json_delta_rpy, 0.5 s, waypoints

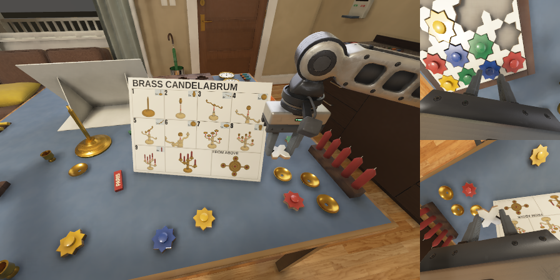R 360 -232 166, 0 0 -100, 18 98 0, 40. L 407 608 61, 0 0 -100, 84 -55 0, 34. Base. Camera 122 -15 448, 73 -13 -67, -18 -98 0

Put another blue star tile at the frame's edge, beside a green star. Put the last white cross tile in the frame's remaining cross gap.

{"right": {"position": {"x": 0.0, "y": 0.0, "z": 0.1}, "grip": 0.28}, "left": {"position": {"x": -0.4, "y": -0.1, "z": 38.8}, "rotation": {"roll": -0.2, "pitch": 0.0, "yaw": 0.0}}, "base": {"forward": -0.2, "left": 0.0, "turn_left": 0.0}}
